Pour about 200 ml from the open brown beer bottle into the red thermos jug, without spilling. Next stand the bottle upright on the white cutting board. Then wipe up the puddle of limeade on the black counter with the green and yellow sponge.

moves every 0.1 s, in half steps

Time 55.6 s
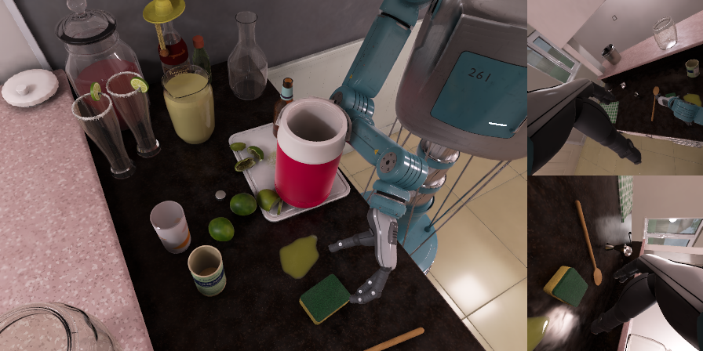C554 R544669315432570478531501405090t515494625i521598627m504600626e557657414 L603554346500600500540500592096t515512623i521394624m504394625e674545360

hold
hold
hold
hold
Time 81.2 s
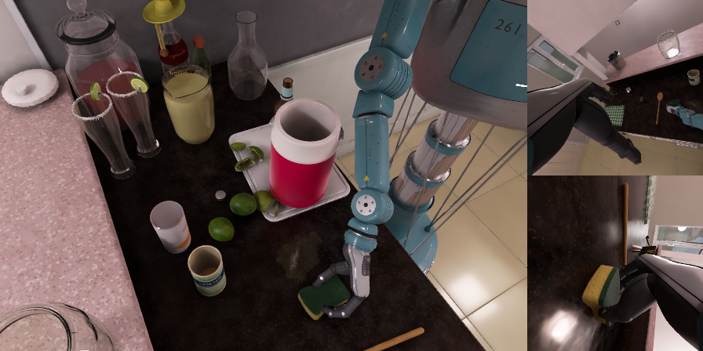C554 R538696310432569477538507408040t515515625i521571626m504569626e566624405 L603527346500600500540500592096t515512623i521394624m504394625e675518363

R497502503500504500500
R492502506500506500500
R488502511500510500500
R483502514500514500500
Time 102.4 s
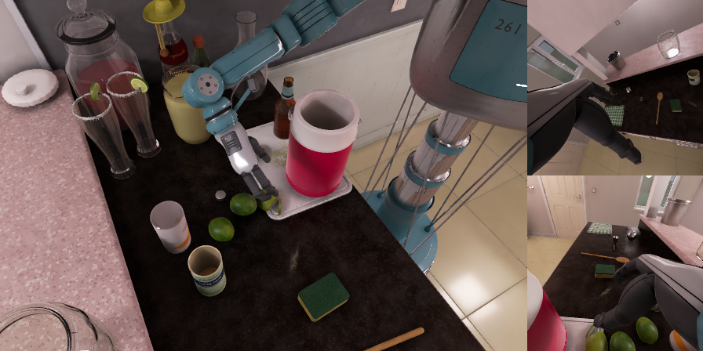C554 R506656362554584506511500401075t515502624i521592626m504592625e527606429 L603527346500600500540500592096t515512623i521394624m504394625e675518363

hold
hold
hold
hold
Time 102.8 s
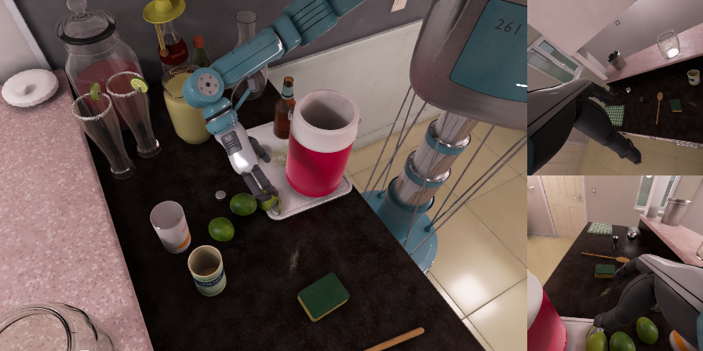C554 R506656362554584506511500401075t515502624i521592626m504592625e527606429 L603527346500600500540500592096t515512623i521394624m504394625e675518363

hold
hold
hold
hold
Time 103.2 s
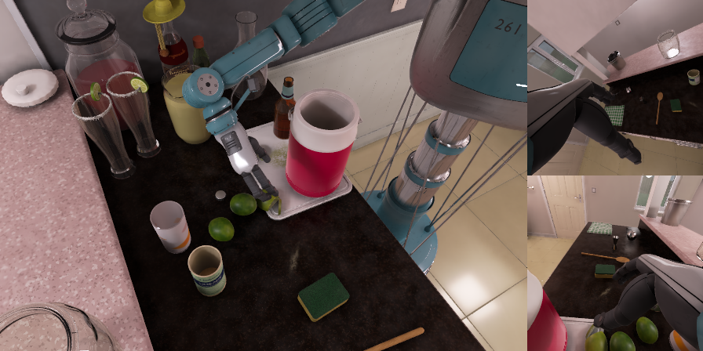C554 R506656362554584506511500401075t515502624i521592626m504592625e527606429 L603527346500600500540500592096t515512623i521394624m504394625e675518363

hold
hold
hold
hold
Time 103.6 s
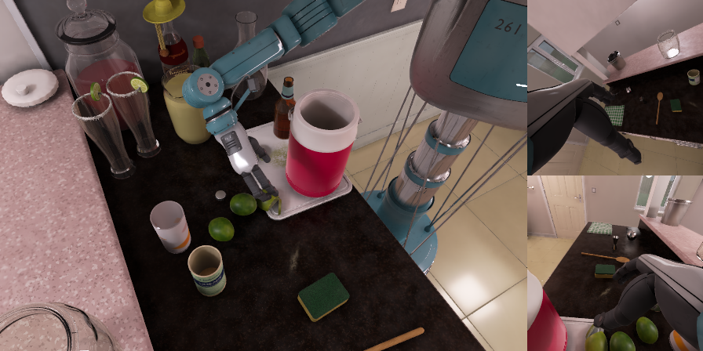C554 R506656362554584506511500401075t515502624i521592626m504592625e527606429 L603527346500600500540500592096t515512623i521394624m504394625e675518363

R499502502499498502500t500497501i500504500m500504500
R501506502497494503500t500491500i500509500m500509500
R503510505496488507500t500487499i500513499m500514500
R503514505495482509500
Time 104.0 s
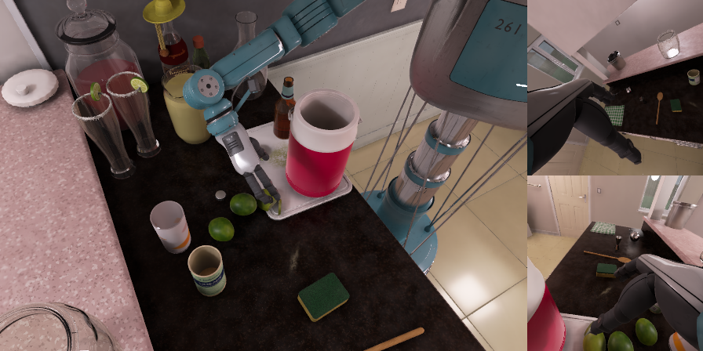C554 R507657363550586508517498402096t515491624i522604625m504603626e527607429 L603527346500600500540500592096t515512623i521394624m504394625e675518363

R502518507494478513500
R503520509492474514500
R505524512491470516500
R507524512490468518500
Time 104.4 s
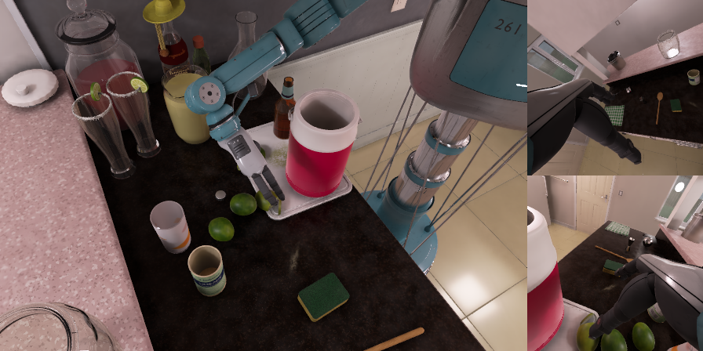C554 R507662365539591511537496407096t515488623i521604625m504606625e528606426 L603527346500600500540500592096t515512623i521394624m504394625e675518363

R507526512490468520500
R504526514490468520500
R504526514490468518500
R505526512490466518500
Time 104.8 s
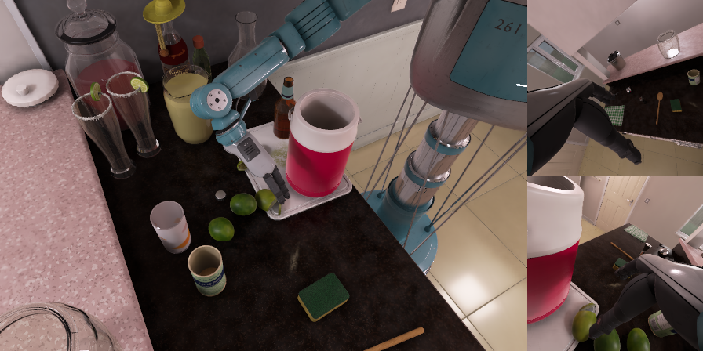C554 R507668368523597511558496419096t515488623i521604625m504606625e529608427 L603527346500600500540500592096t515512623i521394624m504394625e675518363

R507528512490466518500
R506526514490468518500
R504526516490468518500
R504526516490468518500
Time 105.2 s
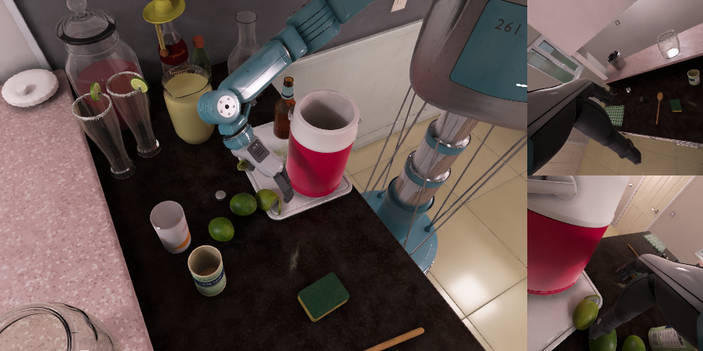C554 R508673371508599508576499435096t515488623i521604625m504606625e529611430 L603527346500600500540500592096t515512623i521394624m504394625e675518363

R506526514490468518500
R507528512491470516500
R505534512492476514500
R503542511495482511500
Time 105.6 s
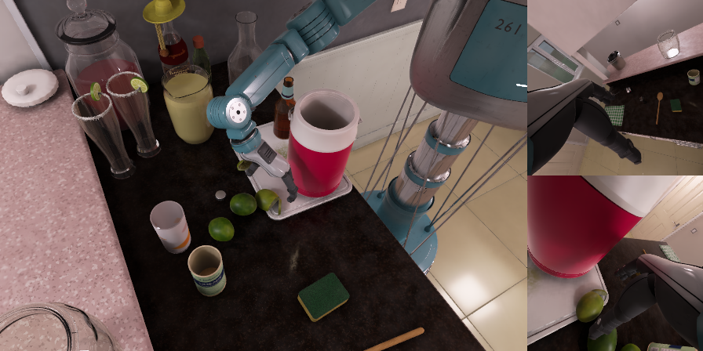C554 R509680373495600502587505451096t515488623i521604625m504606625e530614433 L603527346500600500540500592096t515512623i521394624m504394625e675518363

R502544509498490506500
R503544505499496502500
R502542501
R501540502
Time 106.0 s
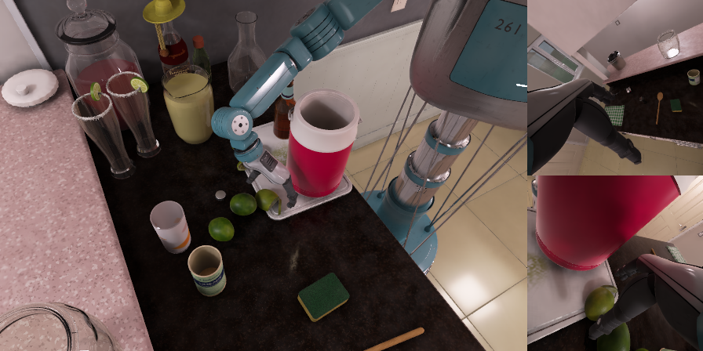C554 R509689374494600501588506454096t515488623i521604625m504606625e532616431 L603527346500600500540500592096t515512623i521394624m504394625e675518363

R501534502
R499528502
R500516500
hold
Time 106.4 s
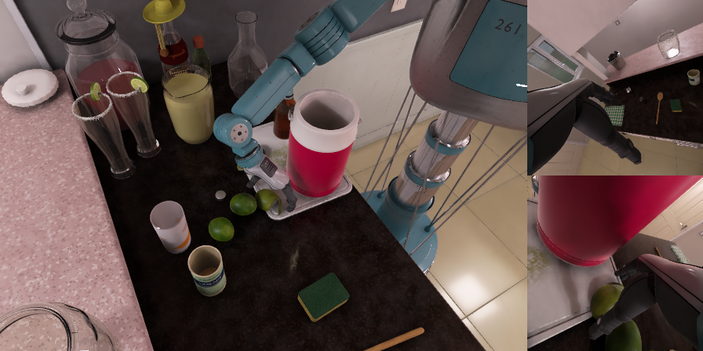C554 R509694374494600501588506454096t515488623i521604625m504606625e534615426 L603527346500600500540500592096t515512623i521394624m504394625e675518363

hold
hold
hold
hold
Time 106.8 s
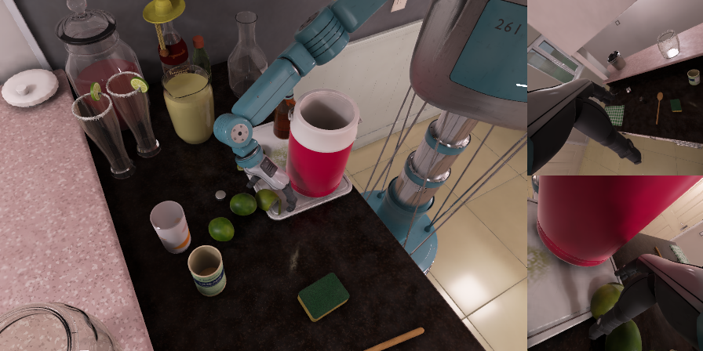C554 R509694374494600501588506454096t515488623i521604625m504606625e534615426 L603527346500600500540500592096t515512623i521394624m504394625e675518363

hold
hold
hold
hold
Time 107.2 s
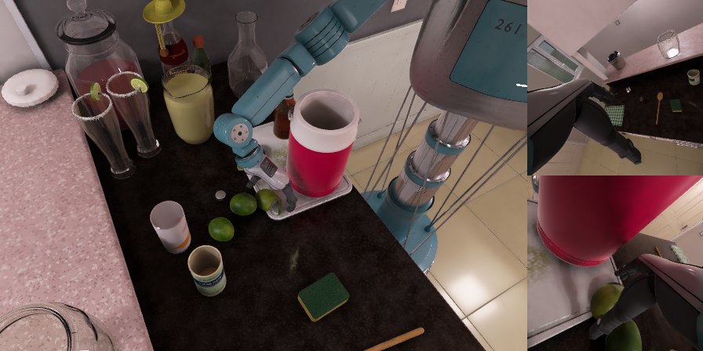C554 R509694374494600501588506454096t515488623i521604625m504606625e534615426 L603527346500600500540500592096t515512623i521394624m504394625e675518363

hold
hold
hold
hold
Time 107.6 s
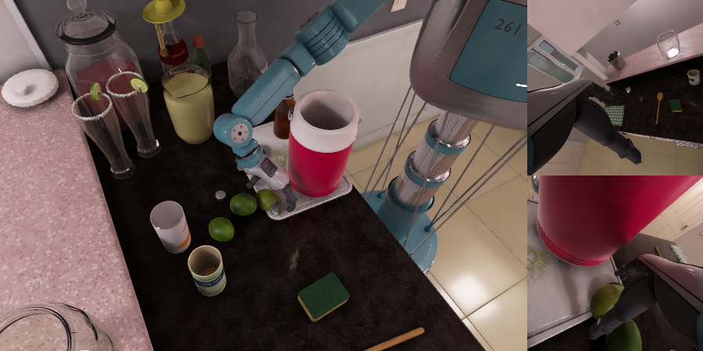C554 R509694374494600501588506454096t515488623i521604625m504606625e534615426 L603527346500600500540500592096t515512623i521394624m504394625e675518363

hold
hold
hold
hold
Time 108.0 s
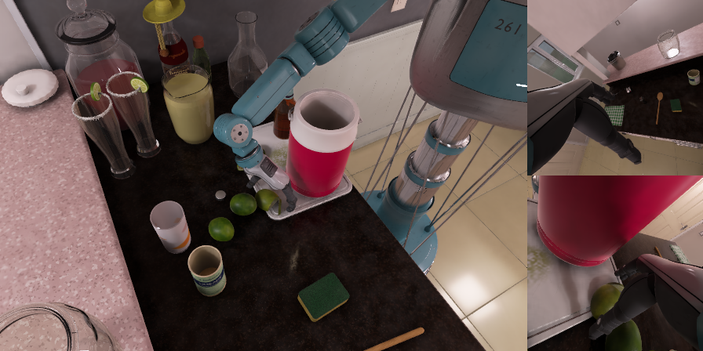C554 R509694374494600501588506454096t515488623i521604625m504606625e534615426 L603527346500600500540500592096t515512623i521394624m504394625e675518363

hold
hold
hold
hold
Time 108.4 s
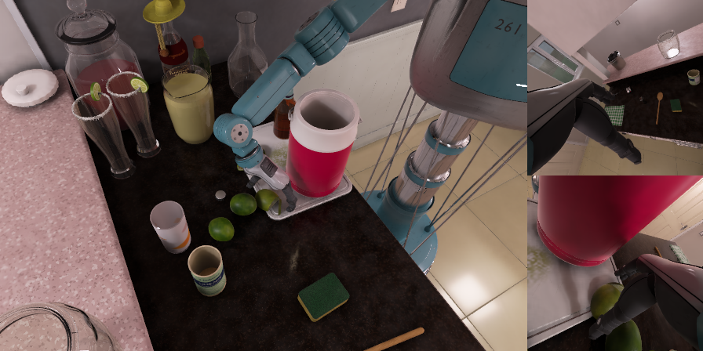C554 R509694374494600501588506454096t515488623i521604625m504606625e534615426 L603527346500600500540500592096t515512623i521394624m504394625e675518363

hold
hold
hold
hold
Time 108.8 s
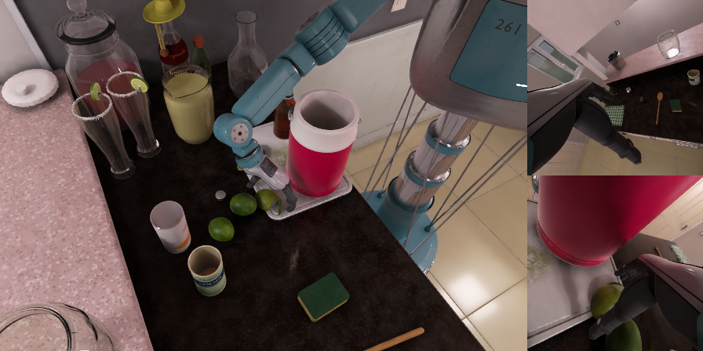C554 R509694374494600501588506454096t515488623i521604625m504606625e534615426 L603527346500600500540500592096t515512623i521394624m504394625e675518363

hold
hold
hold
hold
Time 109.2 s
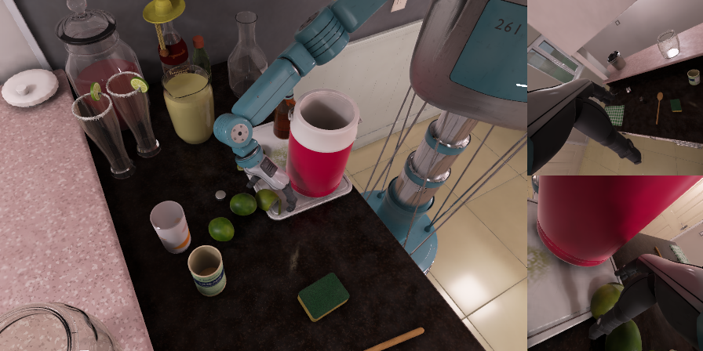C554 R509694374494600501588506454096t515488623i521604625m504606625e534615426 L603527346500600500540500592096t515512623i521394624m504394625e675518363

hold
hold
hold
hold
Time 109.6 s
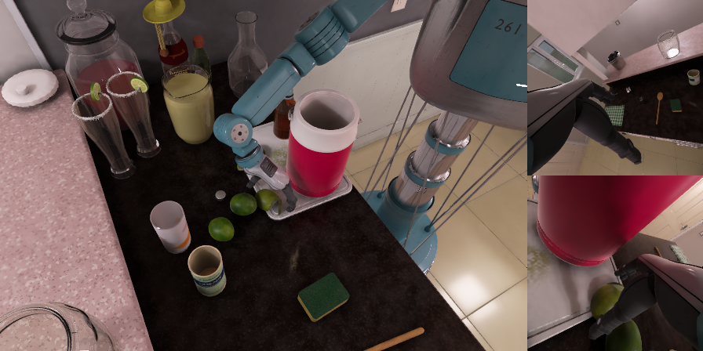C554 R509694374494600501588506454096t515488623i521604625m504606625e534615426 L603527346500600500540500592096t515512623i521394624m504394625e675518363

hold
hold
hold
hold
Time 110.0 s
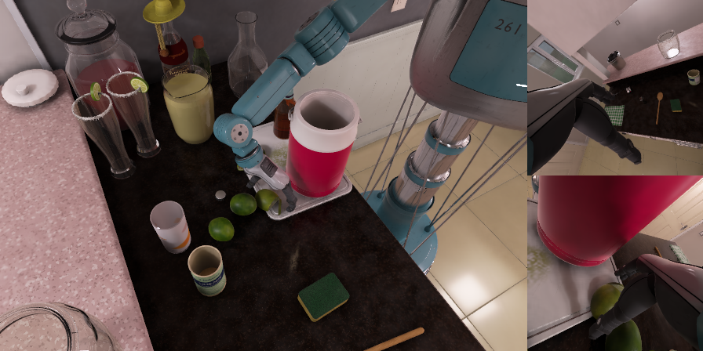C554 R509694374494600501588506454096t515488623i521604625m504606625e534615426 L603527346500600500540500592096t515512623i521394624m504394625e675518363

hold
R498500499500502500500t500506502i500498501m500498500
R498500499500504500500t500512502i500493501m500492500
R496500501500508500500t500515501i500489500m500488500
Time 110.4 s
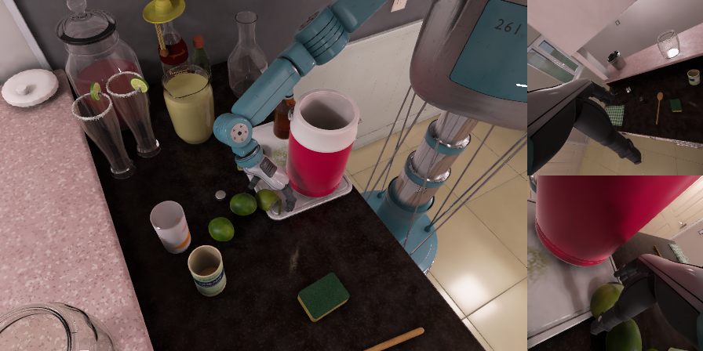C554 R509694374494600501587506452088t515497625i521598626m504601625e534615426 L603527346500600500540500592096t515512623i521394624m504394625e675518363

R495502503500510500500i500489500m500488500
R493502502500510500500t500499500i500501500m500501500
R494500500500510500500t500503500i500498500m500497500
R494500500500510500500t500502500i500499500
